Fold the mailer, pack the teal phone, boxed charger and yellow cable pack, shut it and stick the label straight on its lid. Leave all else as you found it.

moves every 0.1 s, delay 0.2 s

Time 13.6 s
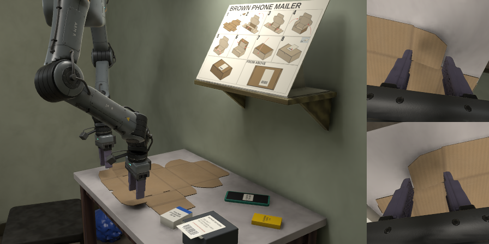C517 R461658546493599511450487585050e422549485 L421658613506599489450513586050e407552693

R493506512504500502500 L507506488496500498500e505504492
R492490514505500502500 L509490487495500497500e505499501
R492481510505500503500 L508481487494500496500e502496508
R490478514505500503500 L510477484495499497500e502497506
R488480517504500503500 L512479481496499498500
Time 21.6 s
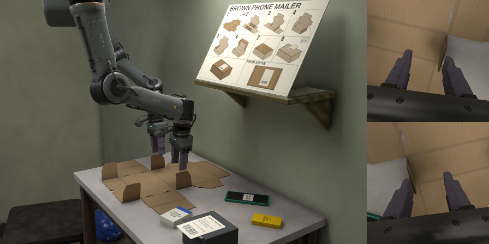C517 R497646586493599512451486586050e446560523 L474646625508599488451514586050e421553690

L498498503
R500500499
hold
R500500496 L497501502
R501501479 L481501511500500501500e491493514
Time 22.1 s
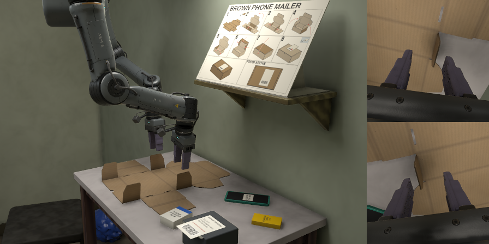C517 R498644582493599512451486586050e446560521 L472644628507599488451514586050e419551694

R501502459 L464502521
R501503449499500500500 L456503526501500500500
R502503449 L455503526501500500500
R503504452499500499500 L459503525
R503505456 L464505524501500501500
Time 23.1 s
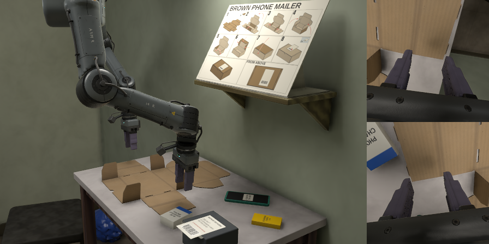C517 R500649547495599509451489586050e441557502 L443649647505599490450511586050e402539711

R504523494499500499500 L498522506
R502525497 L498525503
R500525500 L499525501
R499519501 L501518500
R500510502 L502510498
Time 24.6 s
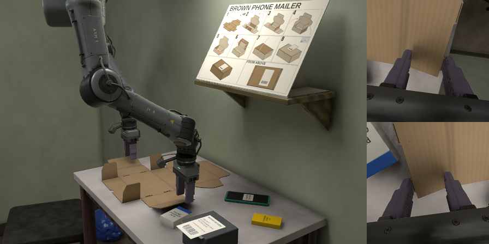C517 R501660545497600505451495587051e444557503 L442661649503600496450505587051e404544705

R496490504506499503500 L503488494494500496500
R504495490508499504500 L495493508492500495500
R506497488506500503500 L493496512494500497500
hold
L500500500499500499500
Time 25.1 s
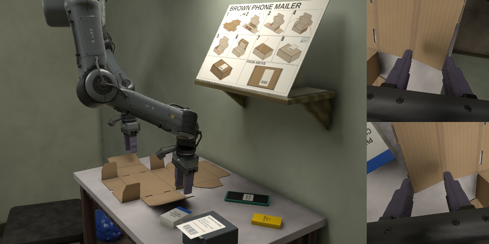C517 R500652546494599511450488586050e441557503 L442652648506599490451512586050e402540709

hold
hold
R503513496500500501500 L498514505
R504527492501500501500 L495527508499500500500
R504532491 L494532508
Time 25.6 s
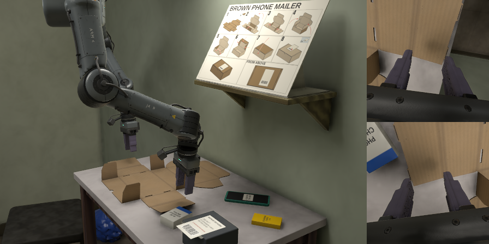C517 R501653546493599512451486586050e442557502 L442653648507599488451514586050e401538711

R503530493501500500500 L495530507499500499500
R498518504502500501500 L502518497498500498500
R492504514504500502500 L508503487496500498500
R492489515505500502500 L509488486495500497500e503497504
R492479513505500503500 L509479486494500496500
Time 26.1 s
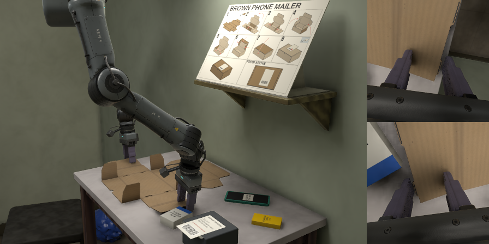C517 R502666544491598515451483586050e448557506 L441666650508599485451517585051e402543705

R489477516505500503500 L511474482494500496500
R487479519505499503500 L513476479495500497500
R483483526 L517481472
R480488531 L520486467
R481495528 L517494470
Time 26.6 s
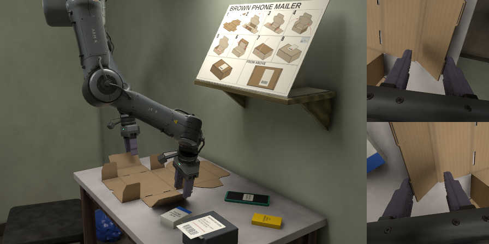C517 R499655550488597520452476585051e444557505 L444655645512597480452523584051e401539710

R484500524 L514499476
R487504520 L512503479
R488507519 L511506481
R489509516 L509508484
R492508511 L507508488e509507490
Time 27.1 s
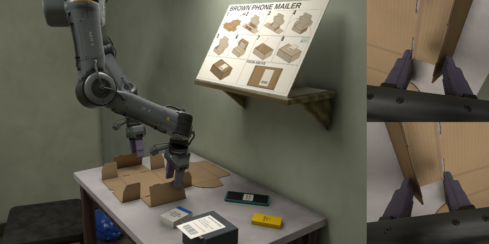C517 R491654564488597522452475584050e439559509 L453654630513597478452525584050e405546703

R500502499500500500500 L499502501500500500500
R509495486499500499460 L491495515501500501460
R514495478498500499460 L486495523502500502460
R515498474497500499460 L485498525503500502460
R515499474497500498460 L485500526503500501500
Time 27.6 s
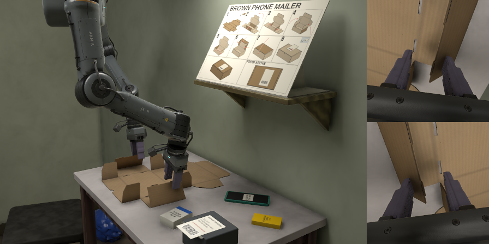C517 R491655564488597521452476584050e438559510 L452655631512597479452524584050e407547701

R513500477497500498468 L486500524503500501500
R509500486 L491500515502500501460
R504500495 L498500505501500500470
L500500500500500500500
hold
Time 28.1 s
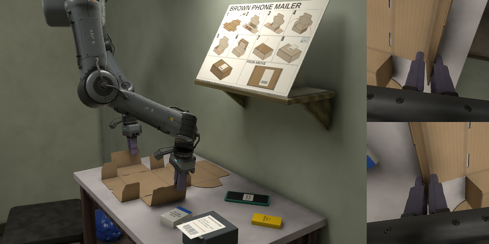C517 R497654553490598517451481585007e441558505 L446654642510598483451519585009e403542707

hold
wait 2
R498486504497500498500 L503486497503500502500
R495473508494500496500 L506473494506500504500e509501500
R493470512494500496500e489501499 L509470489506500504500
R491473517495500497500 L511473483504500503500
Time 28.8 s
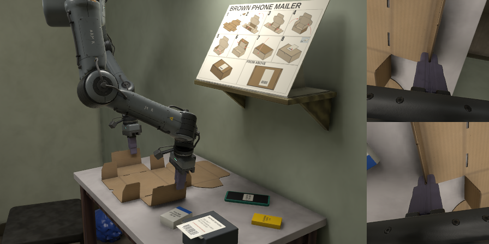C517 R497652553492599514451484586002e440558505 L446652641508599486451516586002e403542707

R487477521496499498500 L513475477504499503500
R485480524496500498500 L514478476504500503500
R485484524496500498500 L516483475504500503500
R485488526497499498500 L516487475503500503500
R485492526498499498500 L516492474502499502500
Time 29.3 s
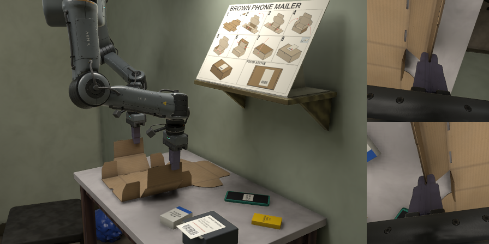C517 R493639561498600503451497587002e434559508 L450639635502600497451503587002e408548699

R486496523499499499500 L513496477502499501500
R496500506 L504499494e496507483
R507502487501499500528 L494501512500499500528e488497509
R510505481 L489505519
R510508483 L491507518
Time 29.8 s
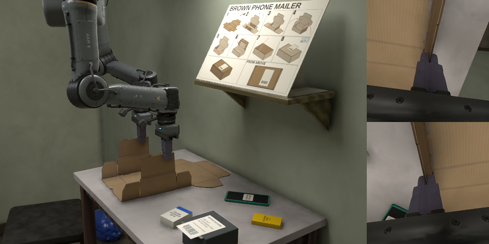C517 R486634572502600496451504587002e432561513 L457634623498600504451496587002e410558681

R510509484 L491509516
R508508485500500499500 L490508513
R499502485501500498500 L486502506500500498500
R489493484503500496500 L482494497501500495500
R479486484505500495500 L476486489502500493500
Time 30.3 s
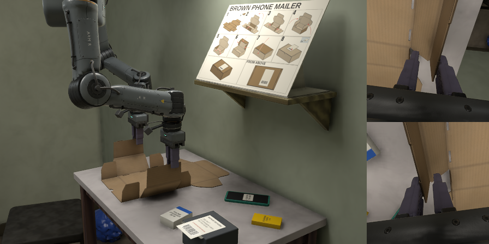C517 R491638563502600497451503587028e435559507 L452638633499600504451496587030e407552693

R474482485506500494500 L474482484502501492500
R473483488506500494500 L476483482502500492500
R475488491505500494500 L480488482503500493500
R477493494504499495500 L483493482503500494500
R479495496503500496500 L485496483502500495500
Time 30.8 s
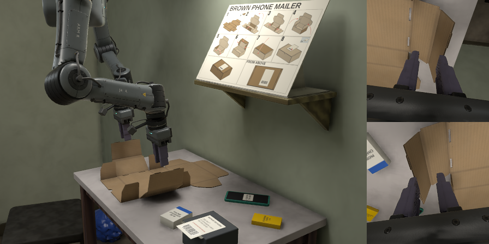C517 R480631555512599506451501587030e426550486 L439631627511599507451500587030e411545703

R487497498502500497500 L490498491
hold
hold
hold
R495502521499500502540 L492507491503517502470
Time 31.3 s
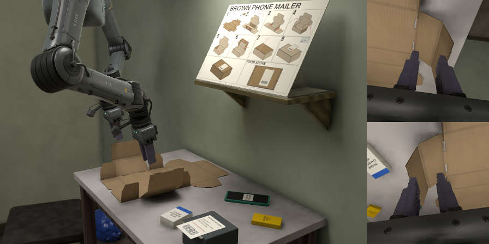C517 R472629553518598510451500587030e425541473 L434629621518598510451501587030e426545700

R489503543498500504540 L484512483505534504500
R486503552497500505540 L482513481506540505500
R487506548496500506540 L482514480506541505500
R490516540496499506540 L481514478505541505500e513511471
R493528533497499506533 L481514479505540506500e512511469
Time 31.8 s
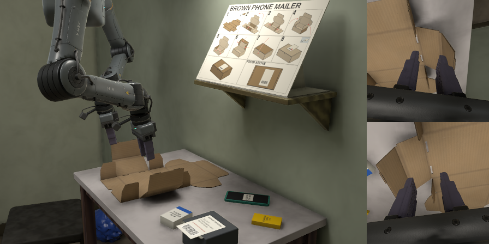C517 R468630568513599508451500587047e424550486 L428633615517598509489493599030e430549694

R497538526497500506500 L482514479505540506500e509510468
R497544520497500505500 L482514480505540505500
R499545513498500504500 L483516483505536504500
R500543506e518504521 L486520485505530504500
R500538502e517502515 L491525490503521503500
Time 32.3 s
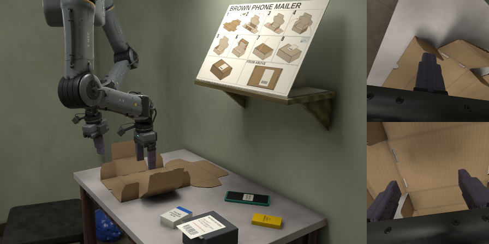C517 R465647585502600501450500587094e429560508 L418641604514599506563486577000e437554676

R500533500500500500500 L495529495501512502500
R500523501 L500533499501505501500
R500513500 L501533500
R500508499 L501520500
R499507499 L501506501
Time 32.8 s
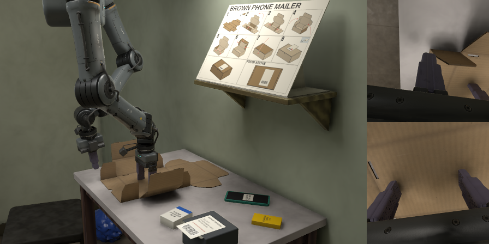C517 R465666587500600500450500587094e437561517 L414656599513599507586485549000e443555660

R499508499 L504498503
L508495505
L510490506e509496510
L511485507e509495512
L514484508
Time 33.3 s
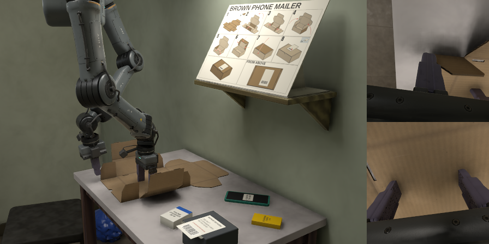C517 R465667587500600500450500587094e437561518 L415660600512599507586486549000e444555659

R498508498 L515485509
L517486510
L519488510
L520492510
L521496511
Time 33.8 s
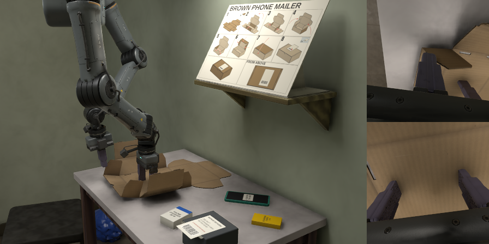C517 R466667588500600500451500587094e437561519 L422652604512599507586487549000e448552667

L522499513
L523502514e513490508
L523506514
L519508512
L505506505
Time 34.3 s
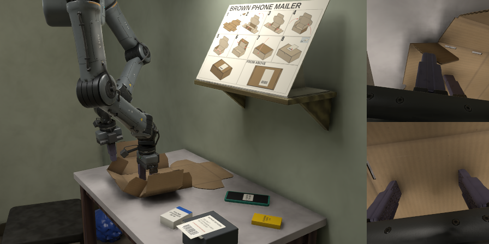C517 R466667588501600500452500588094e437561519 L431648608511599506586487549000e451548673

L489502497
L480493492
L483484492
L486477493e485507502
L488477494e482508502
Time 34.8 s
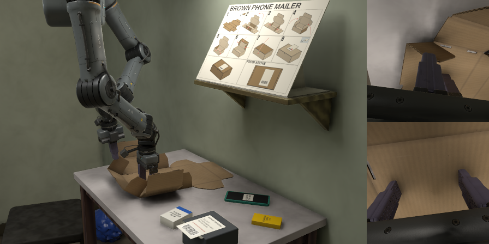C517 R466667588501600500452500587094e437561519 L431646608512599507586486549000e450549674

L494486496e487506502
L497495499e495503500
L499499500500500500500e499501500
hold
hold
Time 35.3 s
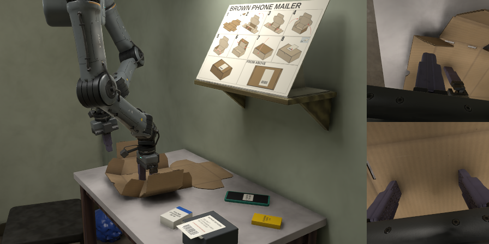C517 R466667588501600500451500587094e437561519 L427637606512599507586486549000e443552675

hold
hold
hold
L498501500
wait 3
L490511498500503500500
R495509496 L482523497500506500500
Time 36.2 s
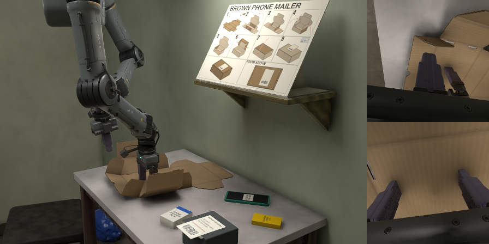C517 R466667588501600500451500587094e437561519 L426638606512599507586486549000e443552675

L483527498500505500500
R495510496 L488527499500504500500
L493527500
R495511496 L499525501e508499485
L504514503
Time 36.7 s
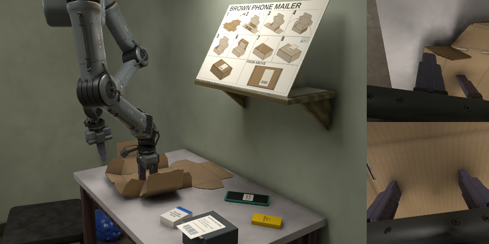C517 R466667588501600500451500587094e437561519 L420649605513599506589485543000e449551667

L508503504
L509495506
L511492506
L514491507500500500500
L516492508
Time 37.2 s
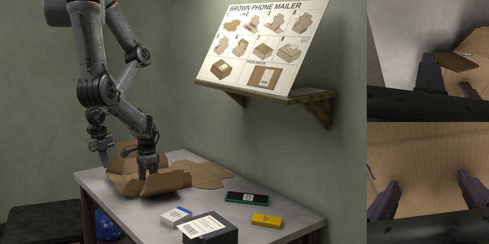C517 R466667588501600500451500587094e437561519 L422655606513599506590486542000e452550665

L517494508
L517495508
L513498506
hold
hold
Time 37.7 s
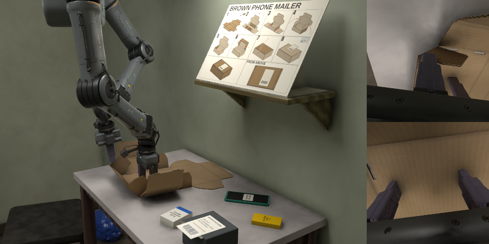C517 R466667588501600500451500587094e437561519 L430650609512599506590487542000e455547670

hold
L509501504e506496500
L515501507e509492503
L519501509e509492505
L517503509
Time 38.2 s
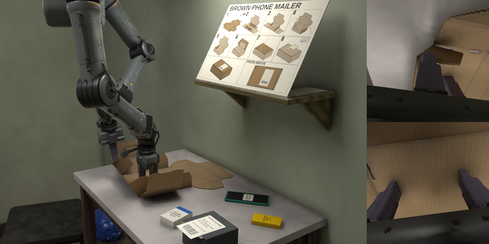C517 R466667588501600500451500587094e437561519 L432649610512599506590487542000e456546671

L515504508
R496511497 L511504506
R497511497 L499499500
R498511498500499501500 L486493494
R499511499 L481486492
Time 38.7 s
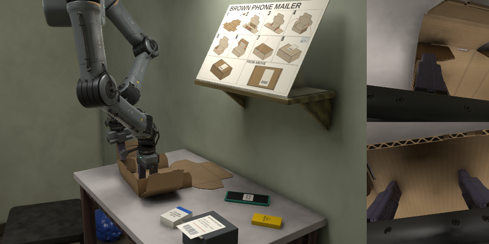C517 R466667588500600500451500587094e437561519 L439649614512599506590487542000e460542674

R500511500500500500500 L483480494e491506500
R501511500 L486477496
L489477496
L494486498
hold
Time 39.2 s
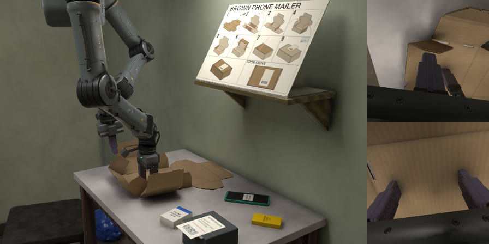C517 R466667588500600500451500587094e437561519 L431640610513599506590486542000e455546674

hold
hold
hold
L500500502
hold
L501500502
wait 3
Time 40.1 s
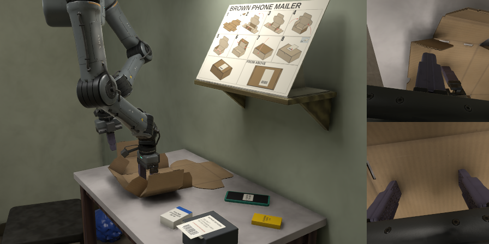C517 R466667588500600500451500587094e437561520 L430638610513599506590486542000e452547675

L519499511
L538499521e521478518
L547501526e524473521
L544503524500500501500e520475520
L545504523499500502500e516477518
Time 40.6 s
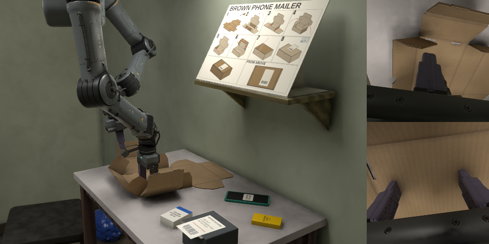C517 R466667588500600500451500587094e437561520 L438637614513599506589486542000e457542679

L545506523e513478516
L545506523
L544506522499500501500
L545507523499500502500
L544507523e509487504
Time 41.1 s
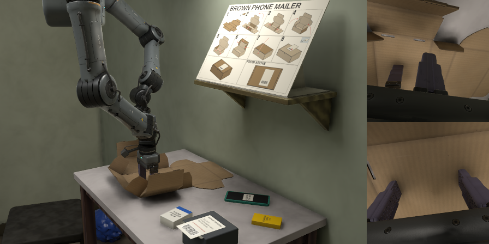C517 R466667588500600500451500587094e437561520 L465640627511599505590488542000e465530688

L541508521500500501500
L536511519
L522520512500500501500
L508529505
L499535500
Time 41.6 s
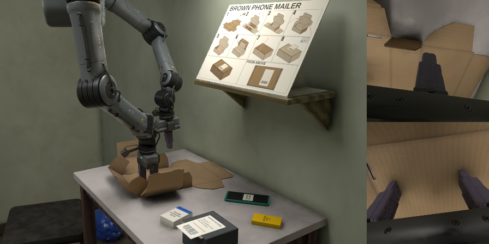C517 R466667588500600500451500587094e437562520 L488646638508600504590491543000e469525690

L498533500500500499500e495517482
L495517498e497509490
L492500497501500498500e498501501
L490490497502500496500e499497507
L488485495503500494500
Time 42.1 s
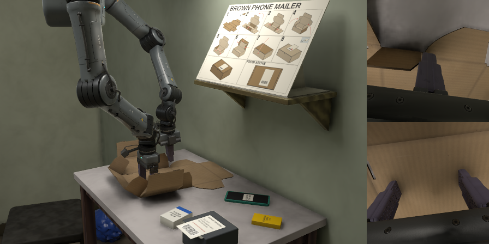C517 R466667588500600500451500587094e437562520 L487660637508600504590491542000e467533682

L485484493503500494500
L483486491502500494500
L481488490502500494500
L479490490503500495500
L478493489503501495500
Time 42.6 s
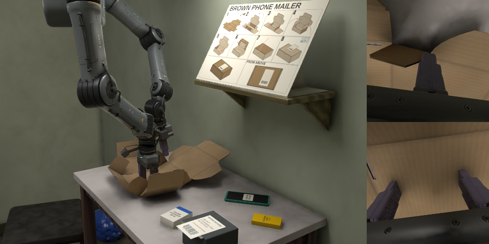C517 R466667588500600500451500587094e437562519 L481652634521597510588477542000e466531685

L477495488502501495500e497507493
L476498488502500495500e496508491
L478501488502500496500e495511490
L479503489501500497500e495511490
L481505491501500497500
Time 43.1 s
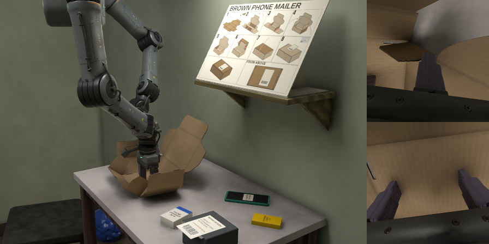C517 R466667588500600500451500587094e437561520 L472648629533593516584464540000e464534683

L487507494
L494508498500500499500
L499507501
hold
hold
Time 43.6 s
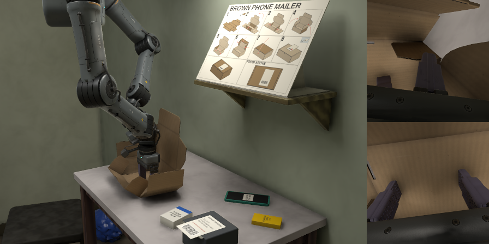C517 R466667588500600500451500587094e437561520 L465649626537591517583460539000e461539679

hold
R501493498501502499500
R502475497502504497470
R503460495502500496500
R502457492502493497500
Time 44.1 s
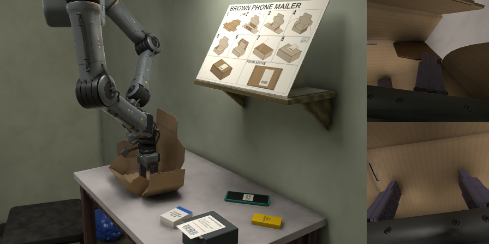C517 R467664588501600501453500588094e437562518 L465650626536592517583460539000e461539679

R501459487502480497500
R499462482502467497500e508487464
R497470478501459498500
R495480476500456499500
R492490475498456500500
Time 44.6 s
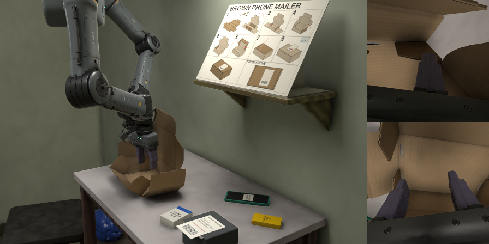C517 R467643581506600507425500566064e435557501 L465650626536592517583460539000e461539679

R490497473496457500500
R490500474495457500500
R490502474495459501500
R492506478496465501500
R494512483497473500500
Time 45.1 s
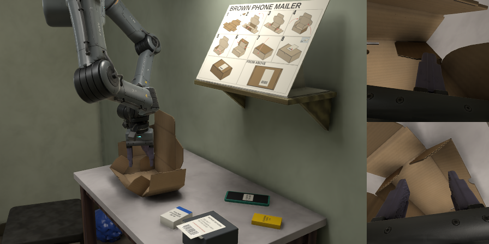C517 R462639567501600504401502489064e444550489 L465650626536592517583460539000e461539679

R497521490498484500500
R501526498
R508518505
R514507508
R518501509
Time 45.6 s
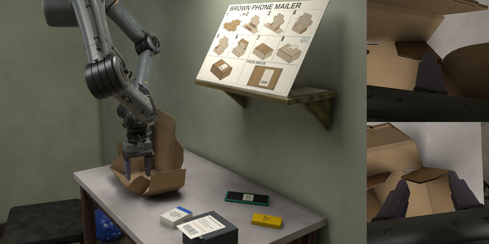C517 R460648561500600500410500456064e451547488 L465650626536592517583460539000e461539679

R518499510
R518500510
R518501509
R517502509
R514504508
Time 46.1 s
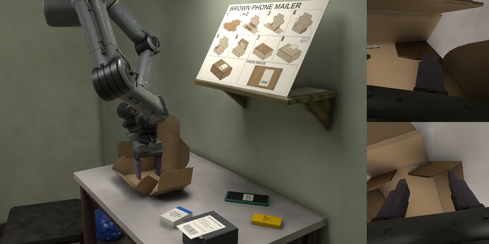C517 R469649566500600500410500457064e454550494 L465650626537591517583460539000e461539679

R508506505
R504506502
R501504500
hold
hold
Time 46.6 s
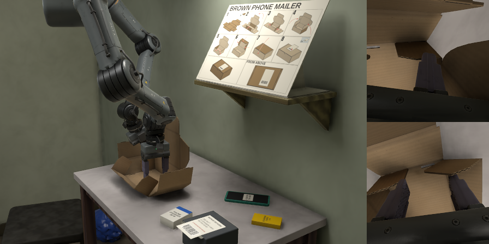C517 R475651569500600500410500457064e457551499 L465650626537591517583460539000e461539679

R499488500500500500494 L500504500
R498477500 L500506500
R495480496500499500500 L500507500
R490489490500497500500 L500507500
R485499484500495500500
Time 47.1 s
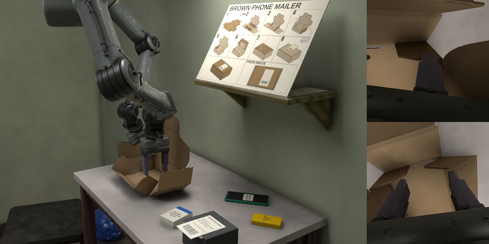C517 R475645569500600500410500457061e456551497 L465650626537591517583459539000e461539678

R483505482500495500500
R488507487500496501500 L500507500
R496507493500497500500
R504508499
R507508503
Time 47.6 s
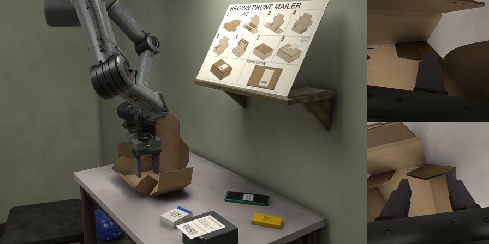C517 R468646562500600500414500450058e454548490 L465650626537591518582459539000e461539678

R510503507
R510500507
R512500508
R512501508500500500500
R512502508
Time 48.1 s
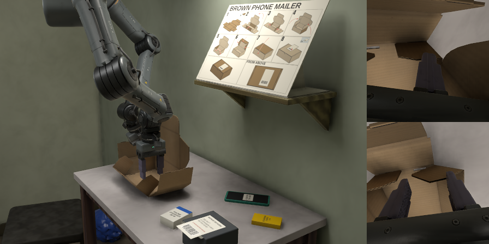C517 R472648564500600500414500449058e456549493 L465650626537591518582459539000e461539678

R512504508
R511505508
R510507508
R510508507
R509509506
